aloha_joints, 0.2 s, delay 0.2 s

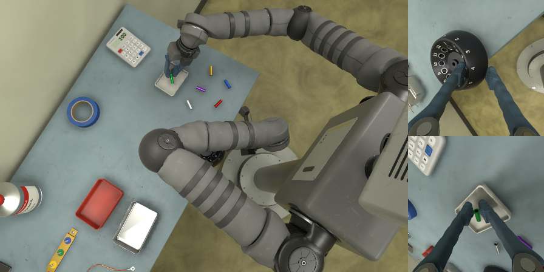R joints 60 20 -60 82 -144 91 58, 633 -3 29, 21 39 -90, -51 -74 -44, 12. L joints 99 4 -121 138 -148 117 50, 312 103 35, 38 36 -85, -62 -58 -52, 42. Camera 290 233 1021, 10 -12 -99, -79 -61 0
[1.719, 0.072, -2.114, 2.407, -2.579, 2.039, 0.869, 0.34, 1.040, 0.344, -1.053, 1.425, -2.505, 1.583, 1.012, 0.09]

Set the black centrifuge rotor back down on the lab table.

[1.716, 0.070, -2.117, 2.405, -2.580, 2.043, 0.875, 0.27, 1.040, 0.344, -1.053, 1.425, -2.505, 1.583, 1.012, 0.21]
